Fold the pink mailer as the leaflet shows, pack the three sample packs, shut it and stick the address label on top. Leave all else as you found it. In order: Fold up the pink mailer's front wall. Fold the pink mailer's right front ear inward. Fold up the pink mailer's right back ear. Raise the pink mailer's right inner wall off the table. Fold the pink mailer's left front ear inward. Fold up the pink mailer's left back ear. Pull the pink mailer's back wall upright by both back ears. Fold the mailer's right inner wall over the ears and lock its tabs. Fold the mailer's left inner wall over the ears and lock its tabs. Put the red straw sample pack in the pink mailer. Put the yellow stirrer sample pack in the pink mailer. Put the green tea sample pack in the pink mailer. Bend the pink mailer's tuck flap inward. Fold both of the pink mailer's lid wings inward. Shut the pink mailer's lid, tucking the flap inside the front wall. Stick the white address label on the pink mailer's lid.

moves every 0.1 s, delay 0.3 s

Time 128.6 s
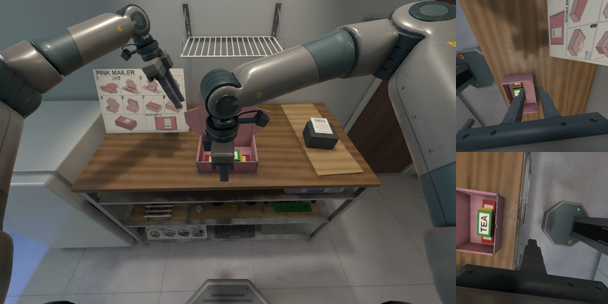C547 R495608321500600500500500400000e577524333 L453592396531595500500500600036e386541325 E500547

R519455561 L505507501499500500500e508502505
R520453562499500500500 L511522504497500500500e515509508
R519453563498500500500 L514534505496500500500
R519454563498500500500e499490497 L515537504
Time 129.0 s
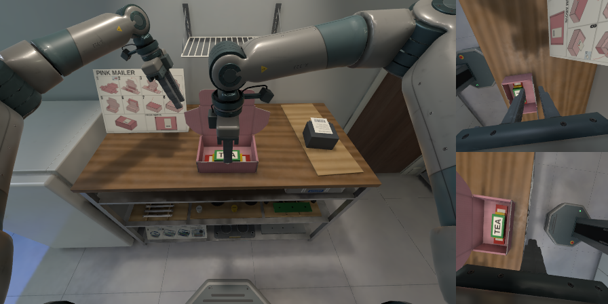C547 R498600333500600500500500400000e582521331 L453592396531595500500500600036e386541326 E500547

R518456565497500500500e491490499 L512531500500500500500
R516459566 L508520496503500500500
R514467568498500500500 L505511493504500500464
R510476571498500500500
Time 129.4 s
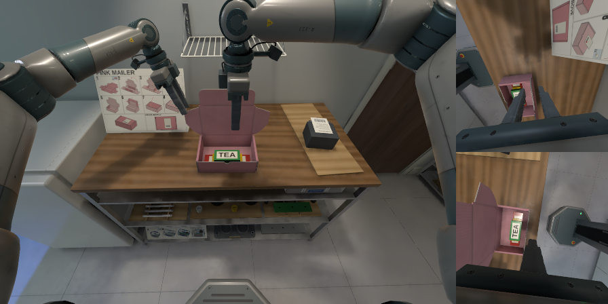C547 R504584355500600497500497400000e585518329 L456602398531595496500504600036e390544328 E500547

R507487571498500500500 L501500497502500500500
R504496567498500499500 L500500499
R502502562498500499500 L500500499
R501503546
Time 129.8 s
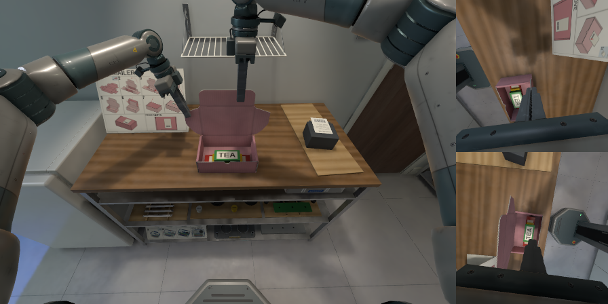C547 R508574376499600493500493400000e579516330 L458606396531595500500501600002e388547327 E500547

hold
hold
hold
hold
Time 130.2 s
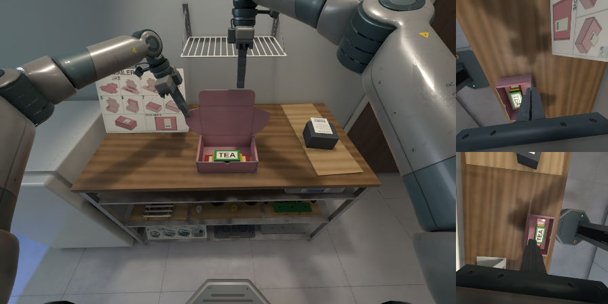C547 R509574395499599490500490401000e562520334 L458606396531595500500500600002e388547327 E500547

hold
hold
R501499499
R501502499
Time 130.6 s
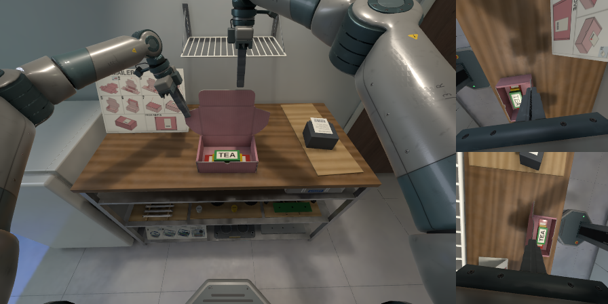C547 R509575396500600491500491400000e559521334 L458606396531595500500500600002e388547327 E500547

R501509500
R501516499
R501515496
R501510490
